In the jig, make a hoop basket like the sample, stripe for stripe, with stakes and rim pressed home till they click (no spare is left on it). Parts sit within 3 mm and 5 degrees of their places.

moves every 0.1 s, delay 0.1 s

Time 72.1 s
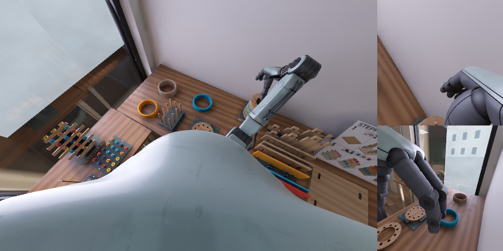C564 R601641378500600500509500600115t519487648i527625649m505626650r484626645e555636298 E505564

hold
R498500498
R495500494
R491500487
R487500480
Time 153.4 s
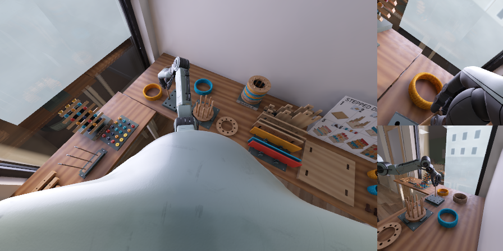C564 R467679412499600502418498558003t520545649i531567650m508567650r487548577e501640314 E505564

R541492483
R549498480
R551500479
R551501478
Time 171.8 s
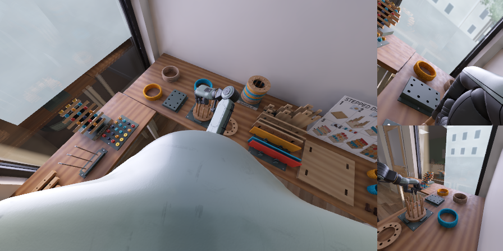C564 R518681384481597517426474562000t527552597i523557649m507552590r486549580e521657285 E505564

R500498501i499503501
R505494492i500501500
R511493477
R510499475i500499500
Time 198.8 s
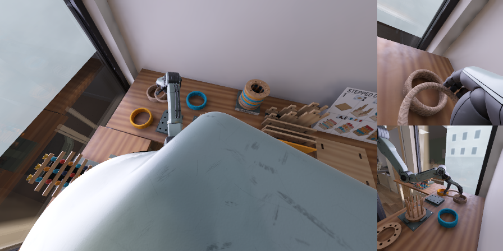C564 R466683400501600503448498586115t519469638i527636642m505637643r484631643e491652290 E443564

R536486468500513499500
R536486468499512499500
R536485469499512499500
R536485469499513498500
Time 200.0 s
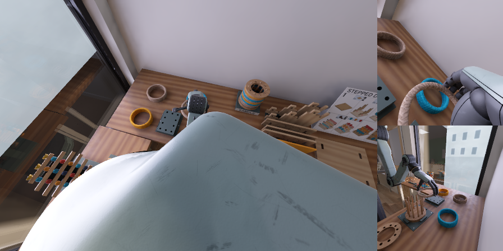C564 R514667357506600503506496600115t520470637i527635643m505636644r484631643e497663257 E443564

R536500469500513498500
R528502476499510499500
R517506486499506499500
R508507495499503499500
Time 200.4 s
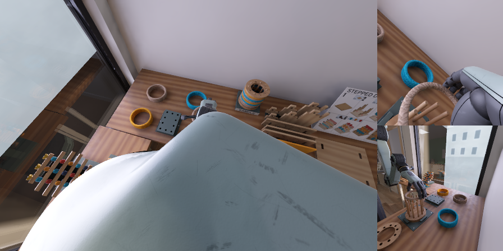C564 R528667345507600503523495597115t520470637i527635643m505636644r484630643e496664249 E443564

R503504499
hold
hold
R500501500
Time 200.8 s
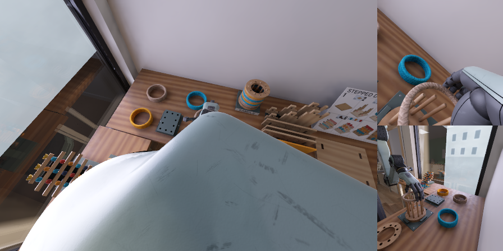C564 R529669344508600502524496597115t520470637i527635643m505636644r484630643e496664249 E443564

R501506501501500502500
R502512501501500503500
R502514500t500502501
R500513500
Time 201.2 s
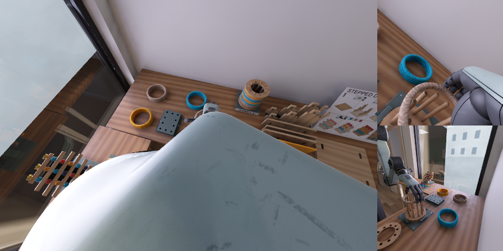C564 R530673344505600503524496597115t519470638i527635643m505636644r484630643e495664246 E443564

R500515500m500499501
R500518500
R500520500501500500500
R500520500
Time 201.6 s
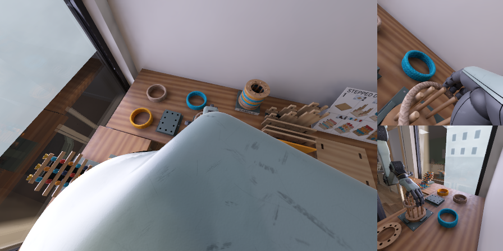C564 R530681344505600503524496597115t520471638i527635643m505635644r484630643e493664242 E443564

R500512500
hold
hold
hold
Ri500499500
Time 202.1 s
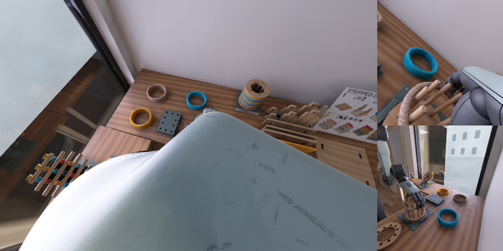C564 R530684344505600503524495597115t520471638i527636643m505635644r484631643e492664241 E443564

Rt500501500i500501500
Rt500499500m500501500r500501500
Rt500498499i500501499m500501499r500501499
Ri500501499m500502499r500502499
Rt500498499i500502498m500502498r500502498
Rt500495497i500506496m500506496r500506496
Rt500494495i500510492m500511491r500512491
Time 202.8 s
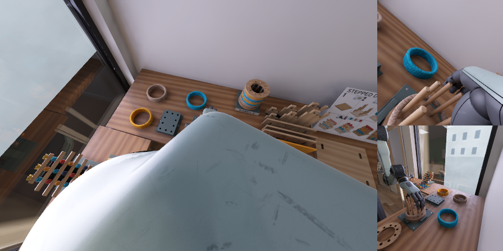C564 R530684344505600504524495597115t520467636i527638641m505638642r484633641e492664240 E443564

Rt500496495i500509493
Rt500499498r500510493
Rt500501501r500506496
Rr500504497
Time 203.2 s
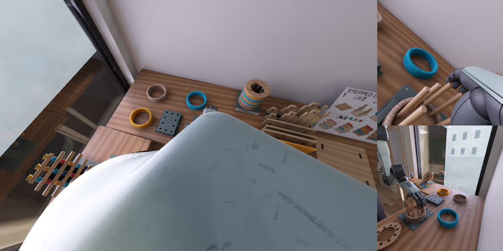C564 R530684344505600504524495597115t520464632i527647634m505648635r484646632e492664240 E443564

hold
R500499500
R500496500
R500492500
R500484500
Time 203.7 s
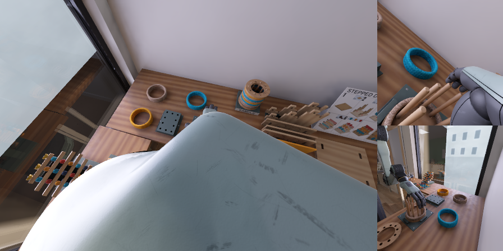C564 R530683344505600504524495597115t520464633i527647634m505648634r484648630e493664241 E443564

R500475500
R500473500
R500477500
R492484507
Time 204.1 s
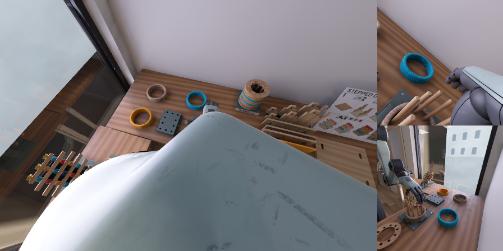C564 R530672344506600504524495597115t520464633i527647634m505648634r484648630e495664247 E443564

R478490520499500501500
R466497530499499501500
R461503535
R460508536500499501500
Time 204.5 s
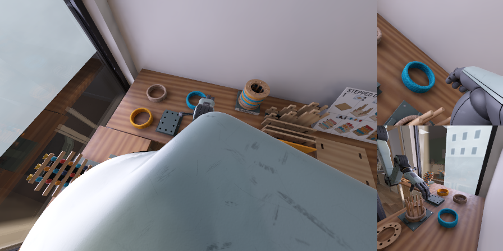C564 R519669354505600503524496597115t520464633i527647634m505648634r484648630e496663256 E443564

R460511535
R461514534501499501500
R461515535
R461516535500499501500
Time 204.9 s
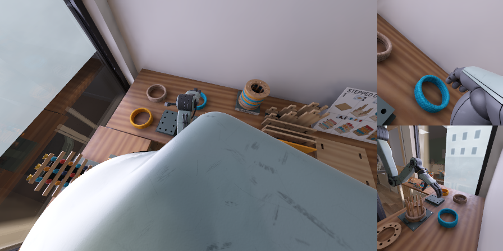C564 R501674369504600502523497597115t520464633i527647634m505648634r484648630e493662265 E443564

R461516535500498501500
R461515535
R461515534501499501500
R461515534501499502500
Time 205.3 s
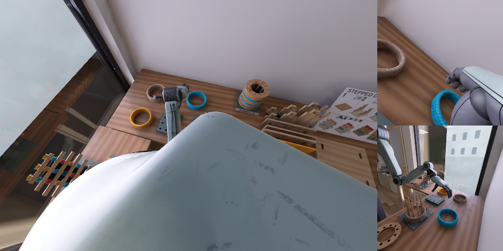C564 R483681385504600501521498598115t520464633i527647634m505648634r484648630e488658277 E443564

R461516535
R461516535501499501500
R462515534
R462515534501499501500
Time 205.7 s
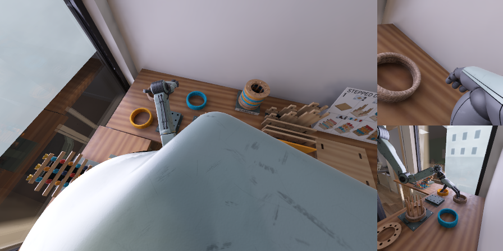C564 R466688400503600501520498598115t520464633i527647634m505648634r484648630e481652290 E443564

R463515534
R465514532501499501500
R468513529
R472512526
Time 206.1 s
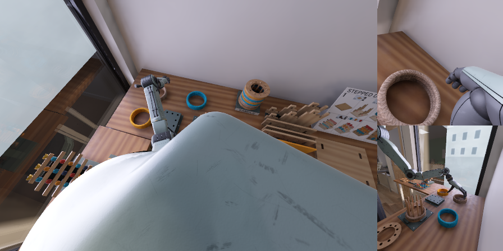C564 R449694414502600501519499598115t520464633i527647634m505648634r484648630e473641303 E443564

R478509521501499501500
R484506515
R492504508501500501500
hold
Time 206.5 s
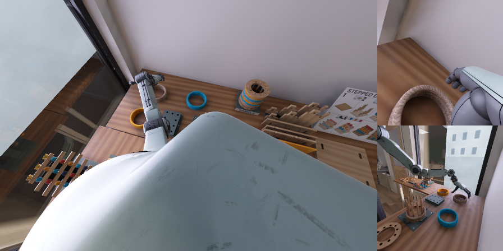C564 R440698423501600501518499598115t520464633i527647634m505648634r484648630e468633311 E443564

hold
hold
hold
hold
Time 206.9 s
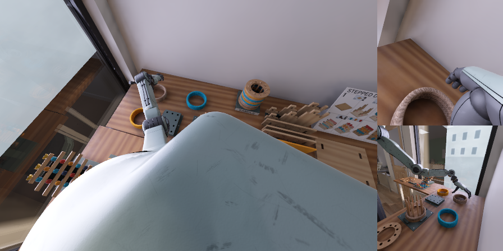C564 R440698423501600502518498598115t520464633i527647634m505648634r484648630e468633311 E443564

R500509501
R500516502
R501516501
R500513500
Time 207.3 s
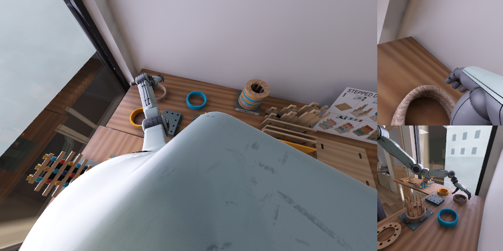C564 R440703424501600501518498598115t520464633i527647634m505648634r484648630e468632312 E443564

R500508499
hold
hold
Rt500503503i500497503m500496503r500497503
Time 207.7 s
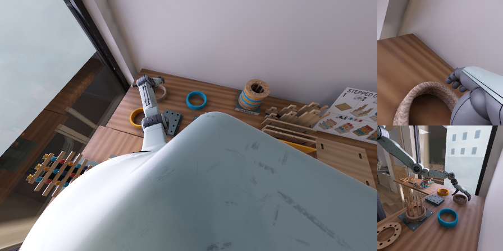C564 R440705423501600502518498598115t520464633i527647634m505648634r484648630e467632313 E443564

Rt500507505i500493506m500493506r500493506
Rt500511507i500490508m500490508r500490508
Rt500500501i500489508m500489508r500489508
Rt500496497i500489508m500489508r500489507
Rt500498498i500498500m500500499r500496503
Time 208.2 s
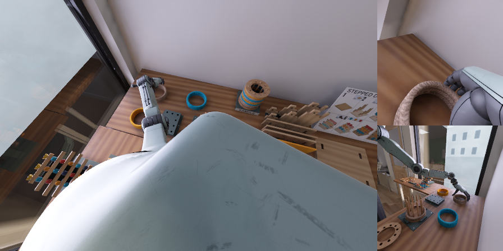C564 R440705424501600502518498598115t520467637i527639642m505639643r484637639e467632313 E443564

Rt500502500i500501497m500504496
Rt500505503i500498500m500500499r500501500
Rt500507504r500496502
hold
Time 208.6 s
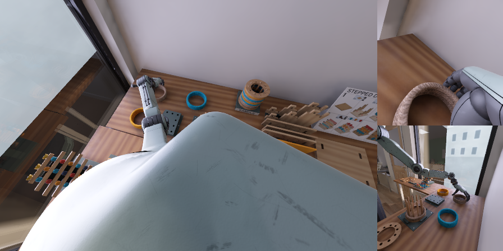C564 R440705423501600501518499598115t520467636i527637642m505638643r484634641e467632313 E443564

Ri500496502
Rr499500500
R500499500t499501500
R500495500
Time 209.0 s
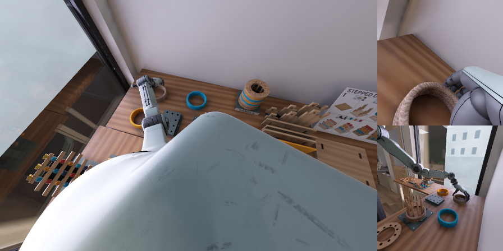C564 R440705423501600502518498598115t520471638i527637643m505637644r484631643e467632312 E443564

R500489500
R500481501
R505480496
R515484487
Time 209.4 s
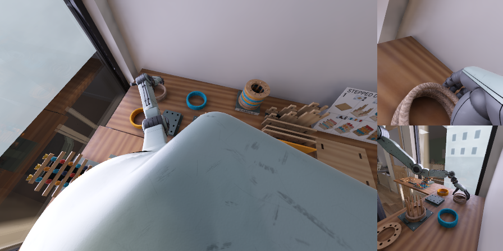C564 R440699423501600502518498598115t520471638i527635644m505636644r483631643e469634310 E443564

R522488480
R526487476500501499500
R529486473
R532486471t499500500r501500500
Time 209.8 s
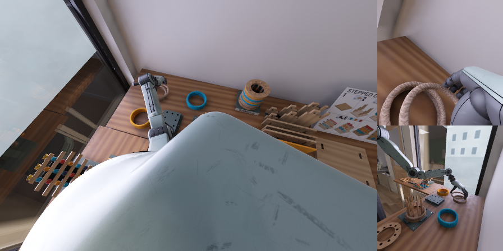C564 R450693414501600502519497598115t520471638i527635644m505636644r483631643e475645299 E443564

R534484470499501499500
R536483468
R536483468t500502501i500497501m500498501
R536483468500501498500
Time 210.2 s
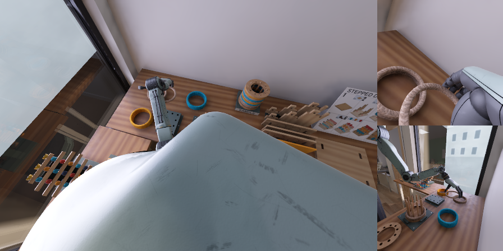C564 R466686401502600502520497598115t519471638i527634644m505635644r484631643e483654287 E443564

R536483468
R536484468
R537483468499501499500
R536483468
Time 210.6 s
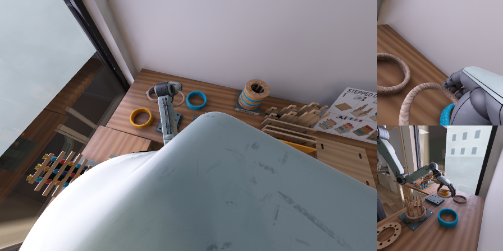C564 R482678386503600503521496598115t519472638i527634644m505635645r484631643e489659275 E443564

R536483468499501498500
R536484468
R537485468499501499500
R537488468499501499500
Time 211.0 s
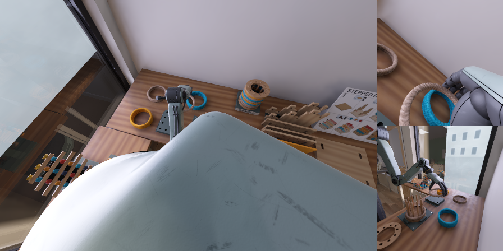C564 R498671372505600503522496598115t519472638i527634644m505634645r484631643e494661266 E443564

R538493467499501498500
R539496466
R538497466499501499500
R537497467
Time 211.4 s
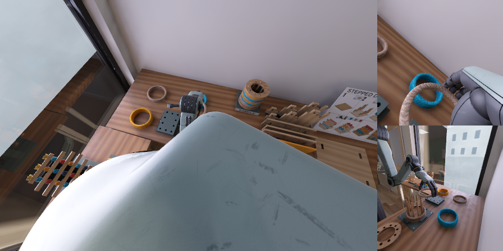C564 R514668357506600503523496597115t519472638i527633644m505634645r484631643e496663256 E443564

R536498469499501499500
R528502475499501498500
R517506485
R508506494
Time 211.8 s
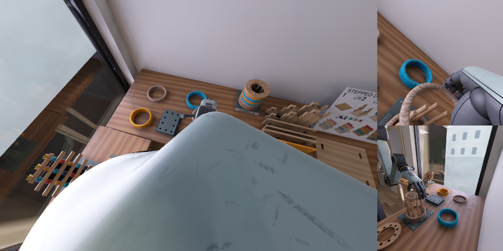C564 R528668345508600503524496597115t519472638i527633644m505634645r484631643e496664249 E443564

R502503499
Rt501502501i500498501m500499500
hold
hold
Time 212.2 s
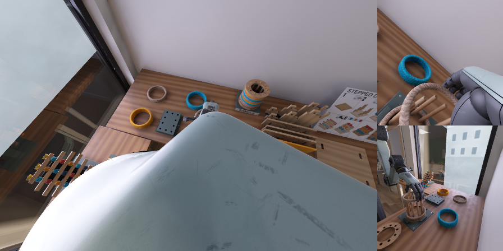C564 R529669344508600502524496597115t520473639i527633644m505634645r484631643e496664249 E443564

R500503500501500501500
R500510500502500502500
R500513499
R500512499501500501500
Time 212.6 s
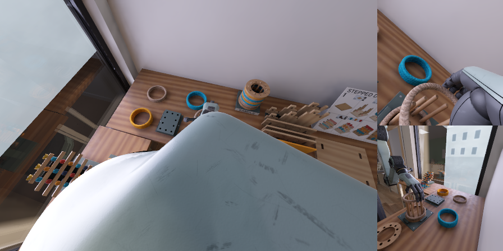C564 R529672344506600503524495597115t520473639i527633645m505634645r484631643e495664246 E443564

R500514500
R500520500
R500523501
R501525501t498500500
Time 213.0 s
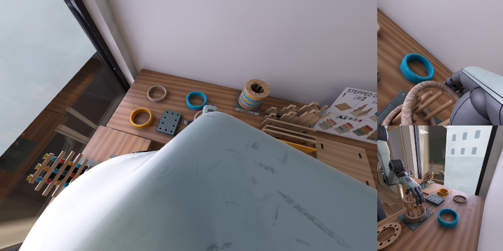C564 R529678344506600504524495597115t521473639i528637643m505635645r484631643e493664243 E443564

R500516500
R500506500
hold
hold
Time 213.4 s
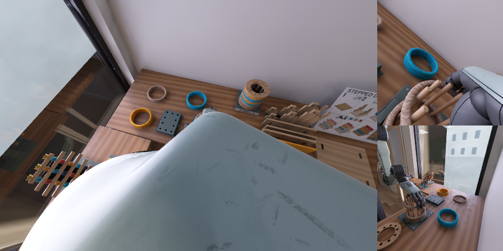C564 R529684344506600504524495597115t520472639i528638642m505637644r484633642e492664240 E443564

Rt499501500i499495502m501497501r500499500
R500499500i500498501m500498500r500499500
Rt499500500i500499501m500499500r500499500
Rt499499500i500499501m500499500r501500500
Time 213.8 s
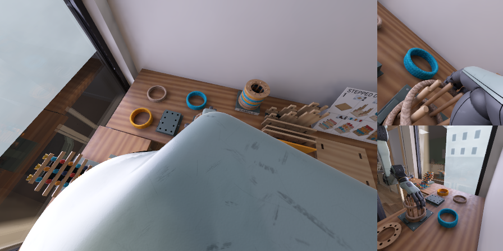C564 R529684344506600504524495597115t521472638i528642641m505640644r484634642e492664240 E443564

Rt499498499i500498500m500499499r500500499
Rm500499499r500501499
Rt499496498i499500499m501501498r500503498
Rt498493494i499505494m501507492r500505496
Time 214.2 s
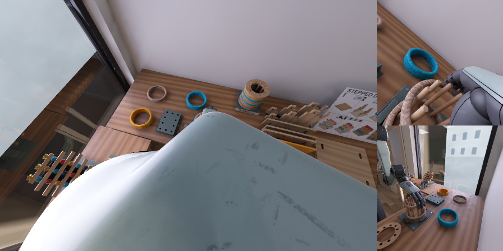C564 R529684344506600504524495597115t521469637i529643640m504641642r484635640e492664240 E443564

Rt498493490i498507491m501508491r500512491
Rt499497493i499506493r500511491
Rt500500498i500502498m500502498
Rt502500502
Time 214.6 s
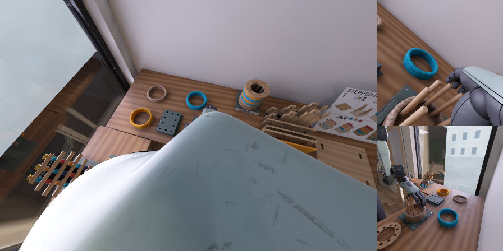C564 R529684344506600504524495597115t518463630i527649632m505649633r484647631e492664240 E443564

Ri500498502
Rt500500503
Rt500501502
R500499500
